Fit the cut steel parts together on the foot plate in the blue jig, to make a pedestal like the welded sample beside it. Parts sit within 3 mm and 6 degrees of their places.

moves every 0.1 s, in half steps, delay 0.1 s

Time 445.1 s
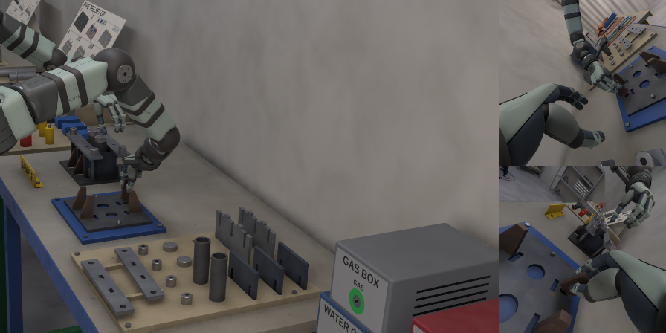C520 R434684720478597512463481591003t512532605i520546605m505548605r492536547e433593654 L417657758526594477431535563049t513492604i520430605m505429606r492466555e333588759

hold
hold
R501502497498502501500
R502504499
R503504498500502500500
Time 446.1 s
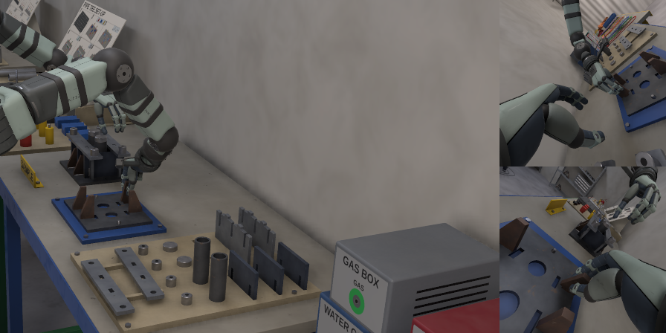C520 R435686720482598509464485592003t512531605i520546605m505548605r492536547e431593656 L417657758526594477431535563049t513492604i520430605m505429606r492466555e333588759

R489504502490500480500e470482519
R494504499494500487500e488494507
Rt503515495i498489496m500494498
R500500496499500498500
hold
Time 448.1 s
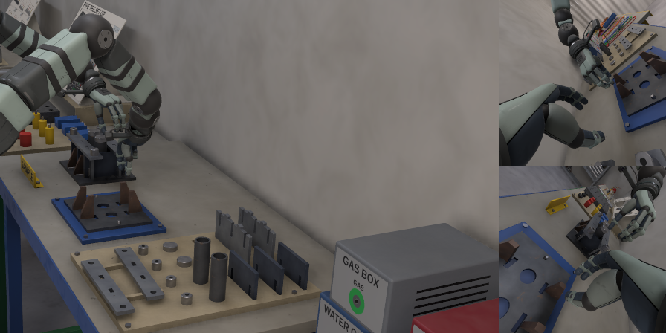C520 R433671721497600502462497593030t513518604i520560605m505561605r492534553e421576655 L417657758526594477431535563049t513492604i520430605m505429606r492466555e333588759

hold
R500500496
hold
Rt500497501i500504501m500501501r500500501
Rt500489501i500513501m500509501r500498512
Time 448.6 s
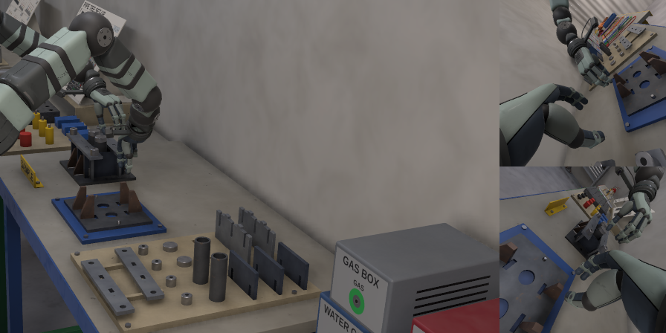C520 R433671721497600502462497593031t512518605i520561605m505561605r492534555e421576655 L417657758526594477431535563049t513492604i520430605m505429606r492466555e333588759

Rt500479500i499523500m499519501r499506532
Rt500476498i498523498m498523500r497537545
Rt500481497i498515498m498521499r498552536
Ri499508498r499546517
Rr500525502
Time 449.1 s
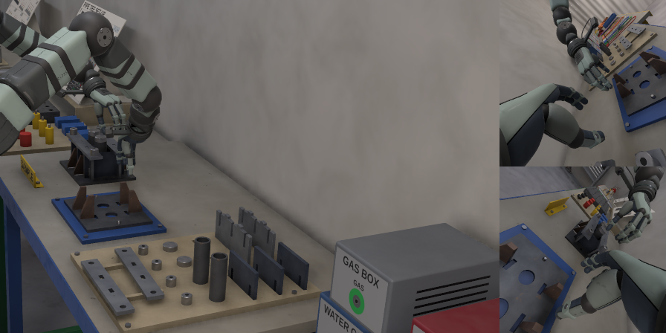C520 R433671721497600502462497593078t512494604i518586605m504584606r490561601e421576655 L417657758526594477431535563049t513492604i520430605m505429606r492466555e333588759

Rr500513498
hold
hold
hold
R519496486500510500500t500509502i500497501m500497500r500498500
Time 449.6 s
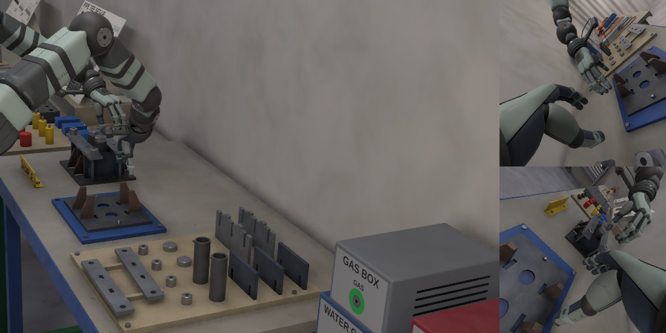C520 R433671721497600502462497593081t512490603i518589604m503590605r489590602e421576655 L417657758526594477431535563049t513492604i520430605m505429606r492466555e333588759

R541494472499522498500t500512502i500494501m500494500r500494500
R567492456499534498500t500514501i500491501m500490500r500491500
R583490443500542500500t500513500i500490500m500489500r500489500
R597488437500550500500t500511500i500490500m500489500r500489500
R606488431499554498500t500510500i500489500m500489500r500489500
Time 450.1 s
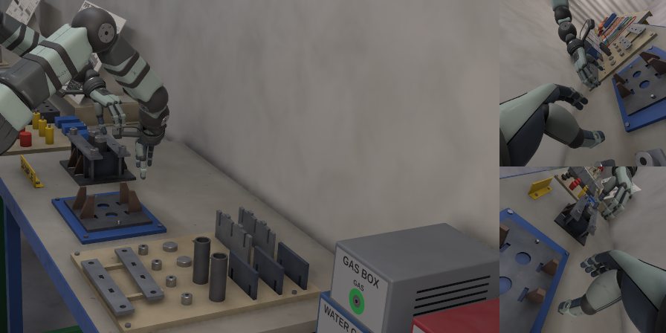C520 R446669713497600501485498599064t512504605i518580605m503581605r489581602e424572649 L417657758526594477431535563049t513492604i520430605m505429606r492466555e333588759

R607488430499556498500t500509500i500489500m500489500r500489500
R605488430500556500500t500507500i500489500m500488500r500489500
R606486431499556498500i500489500m500489500r500489500
R607486430499556498500t500503500i500495500m500495500r500495500
R607488430499556498500t500503500i500496500m500496500r500495500
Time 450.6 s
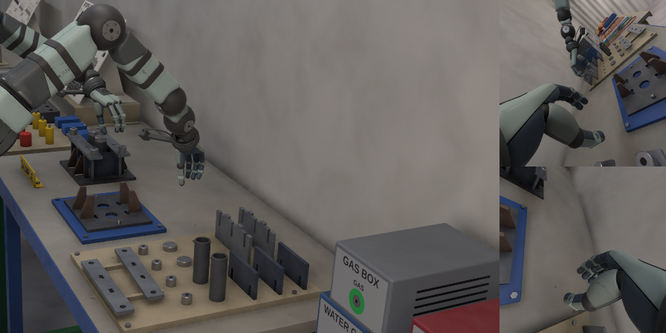C520 R475666694499600501536499593035t512516605i518563605m504563605r489564602e430569638 L417657758526594477431535563049t513492604i520430605m505429606r492466555e333588759

R607490430499556498500t500499500i500499500m500499500
R606496431499554498500t501504499i500496499m500497499r500498500
R605504434500554500500t500501500i500499500m500499500
R590522441500548500500t500503500i500498500m500499500
R572536453499538498500t500507499i500496500m500498500
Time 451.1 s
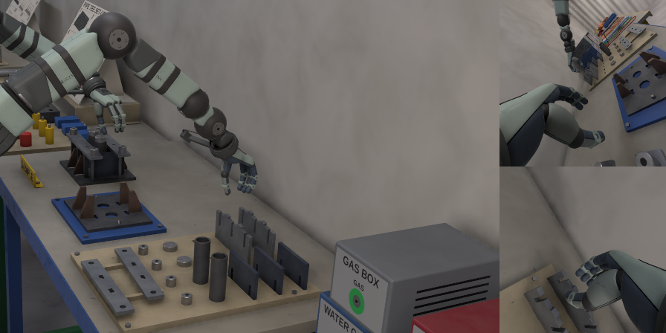C520 R502665678500600501575500566028t513518604i518559605m504560605r489560602e437573632 L417657758526594477431535563049t513492604i520430605m505429606r492466555e333588759

R543542471499522498500t500501500i500499500m500499500
R516538488500510500500t500499500i500502500m500501500
R502522496i500503500m500501500
hold
hold
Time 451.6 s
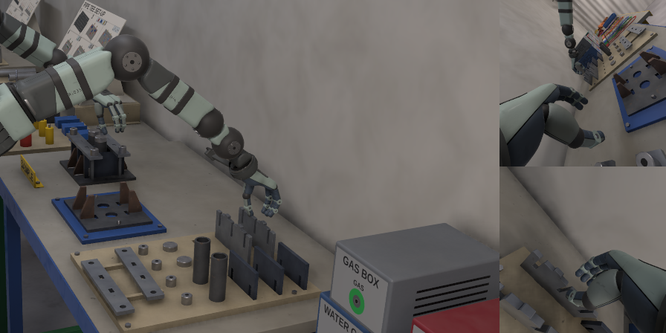C520 R516675669499600500589500546026t513520604i518559605m504559605r489560602e442582633 L417657758526594477431535563049t513492604i520430605m505429606r492466555e333588759

hold
hold
hold
hold
R497500499
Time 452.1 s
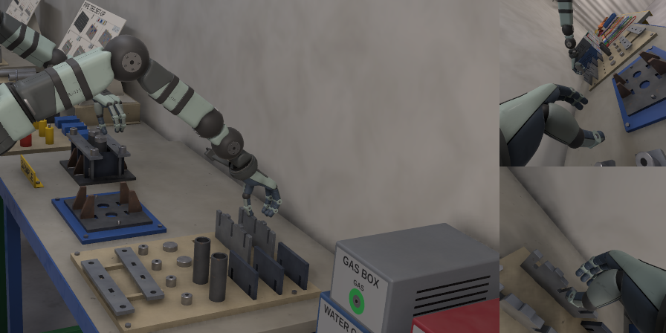C520 R516675669500600500589500546027t512520604i518559605m504559605r489560602e442582633 L417657758526594477431535563049t513492604i520430605m505429606r492466555e333588759

hold
hold
R497498499
hold
hold
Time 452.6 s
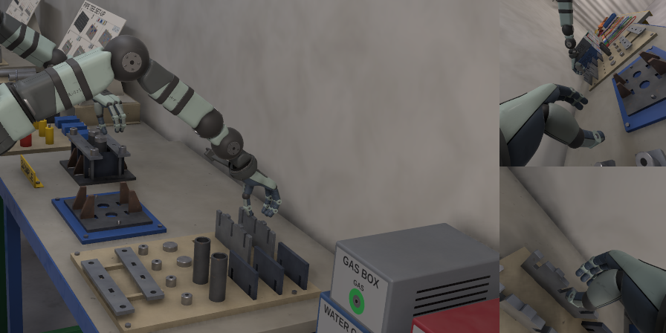C520 R516675669500600500589500546027t512520604i518559605m504559605r489560602e442582633 L417657758526594477431535563049t513492604i520430605m505429606r492466555e333588759

R498512497
R498528497
R498540497
R499546498
R499544498
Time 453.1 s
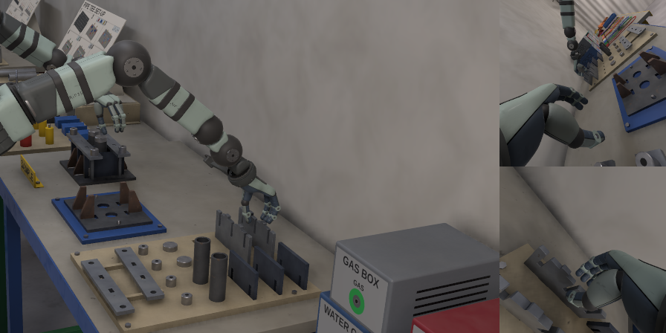C520 R515680669500600500589500546027t512520604i518559605m504559605r489560602e444586634 L417657758526594477431535563049t513492604i520430605m505429606r492466555e333588759

R499536498
R499522498
R499512498
hold
hold
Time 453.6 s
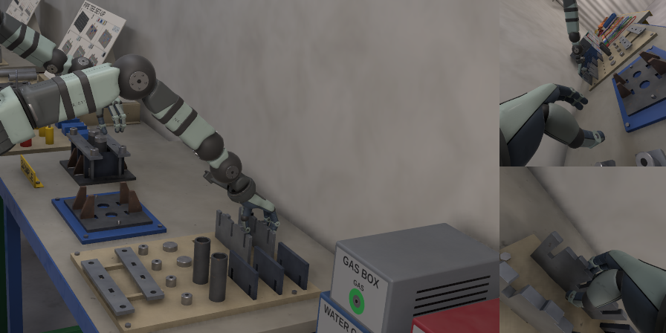C520 R516688669500600500589500546027t512520604i518559605m504559605r489560602e446592635 L417657758526594477431535563049t513492604i520430605m505429606r492466555e333588759

hold
Rt501508501i501496501m499495501r500508500
Rt501512499i501491498m500491497r501510501
Rt501513499i500491498m500491497r501510501
Rt502515496i500491497m501491496r501510500
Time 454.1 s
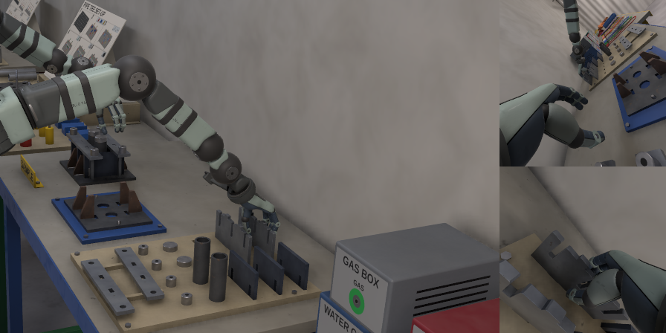C520 R516689669500600500589500546018t513525605i519556606m503555605r490565603e446592635 L417657758526594477431535563049t513492604i520430605m505429606r492466555e333588759

Rt502515496i499491497m500492496r500510500
Rt502516495i499491497m500492496r500510500
Rt502517494i499491496m500492495r499510499
Rt501517493m501492495r499508499
Rt501518493r499507499
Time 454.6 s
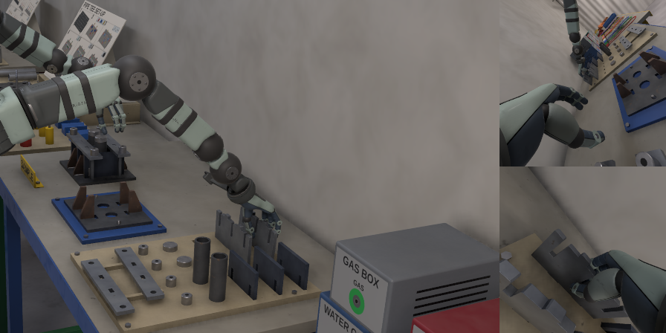C520 R515689669500600500589500546003t514533604i518548603m503549602r490579603e446592635 L417657758526594477431535563049t513492604i520430605m505429606r492466555e333588759

hold
Rm500493496r500504500
Rr500503500
R499494498
R499476498
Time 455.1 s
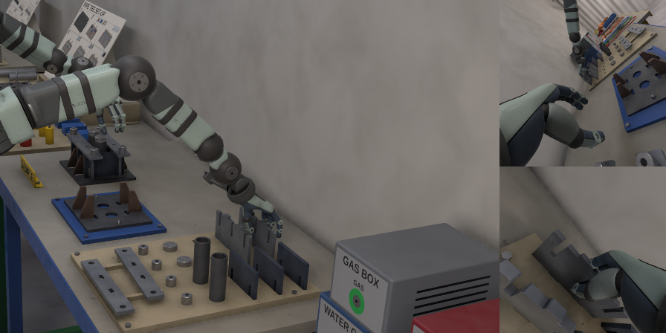C520 R515689669500600500589500546003t513533604i518548603m503548601r489588602e446592635 L417657757526594477431535563049t513492604i520430605m505429606r492466555e333588759

R499450498
R496416500501500497500
R482392505
R446400520
R412426537
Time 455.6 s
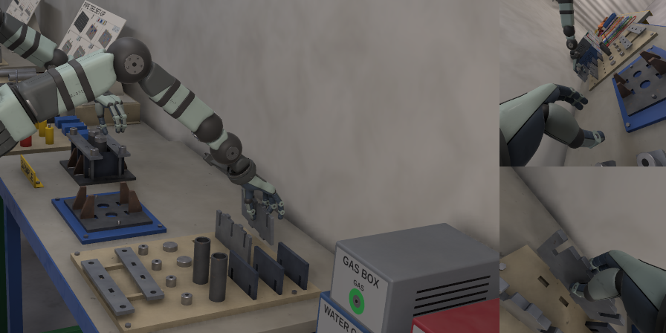C520 R514675670500600500589500546003t514533605i518548603m503547601r489589602e441581633 L418657757526594477431535563049t513492604i520430605m505429606r492466555e333588759

R392456549
R387474552
R384486552
R384490549
R384494549498502501500
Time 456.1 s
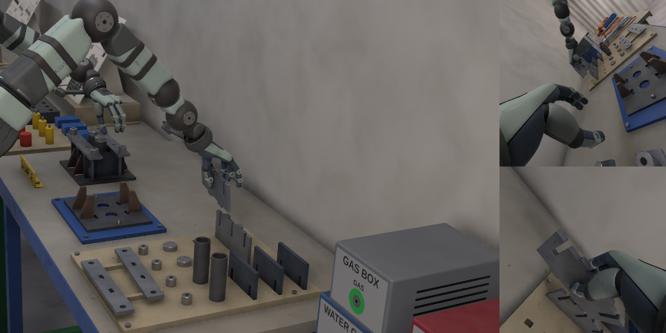C520 R487664683500600501589500546003t514533605i518548603m503547601r489589602e424564640 L417657758526594477431535563049t513492604i520430605m505429606r492466555e333588759

R384494549e448486530
R384494549e465490515
R385494551e481496507
R385498551e486506516
R387504550e494518525
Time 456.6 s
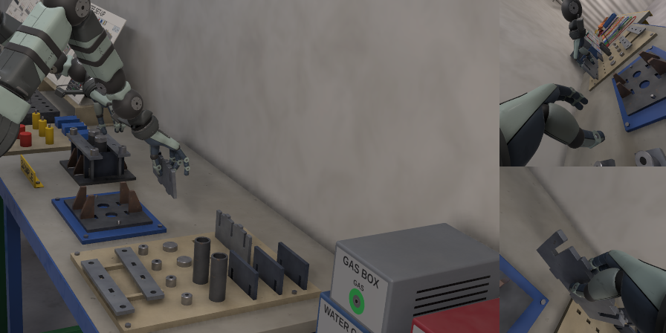C520 R455663697500600500589500546003t514533605i518548603m503547601r489589602e410560647 L417657758526594477431535563049t513492604i520430605m505429606r492466555e333588759

R391522548e510538539
R402540543e522560550
R436564526e538580549
R471578511e547590541
R494566499e536574527
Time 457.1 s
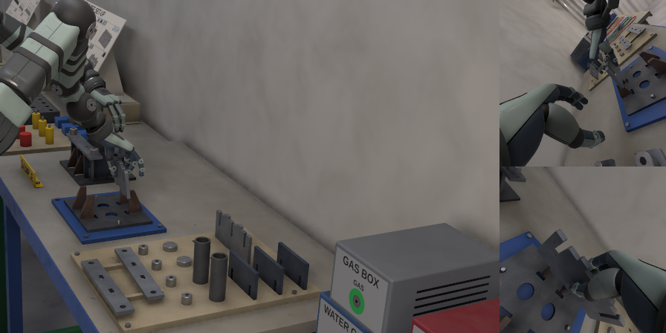C520 R429673710500600500589500546003t514533605i518548603m503547601r489589602e414572657 L417657758526594477431535563049t513492604i520430605m505429606r492466555e333588759

R501544494e524552516
R500520496e513526506
Re504510502
hold
hold
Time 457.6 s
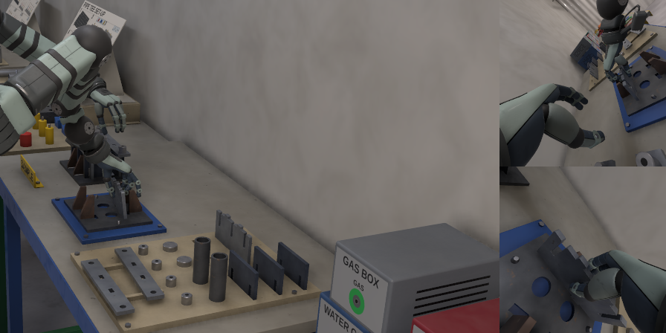C520 R429685710500600500589500546003t514533605i518548603m503547601r489589602e419584661 L417657758526594477431535563049t513492604i520430605m505429606r492466555e333588759

hold
hold
R501494494
hold
hold
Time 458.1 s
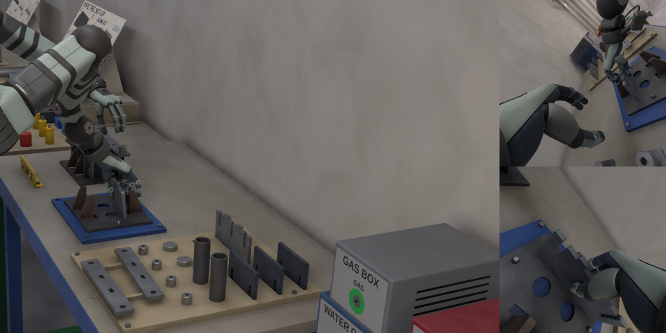C520 R429685710500600500589500546003t514533605i518548603m503547601r489589602e419583661 L417657758526594477431535563049t513492604i520430605m505429606r492466555e333588759

R500494496
hold
hold
R507492503497494507500
R515492509493488511500
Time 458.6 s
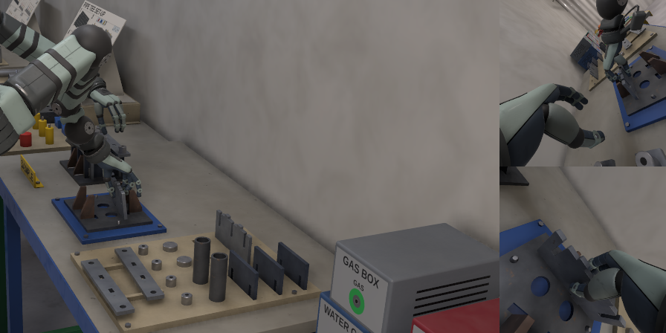C520 R429685710500600500589500546003t514533605i518548603m503547601r489589602e420583661 L417657758526594477431535563049t513492604i520430605m505429606r492466555e333588759

R518492510491486513500
R514492508491488513500
R507494503
hold
hold
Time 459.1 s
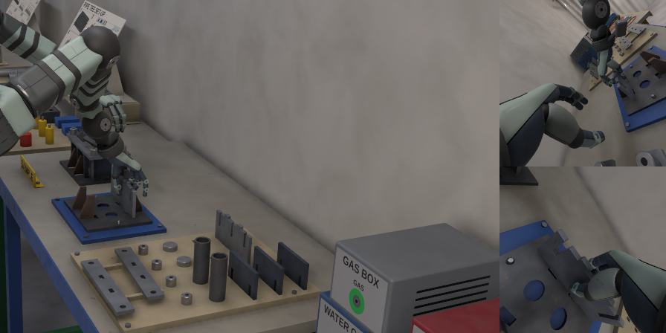C520 R433684712490599492584512553003t514533605i518548603m503547601r489589602e425583657 L418657758526594477431535563049t513492604i520430605m505429606r492466555e333588759

R499494498500500500500
hold
hold
hold
R498494497
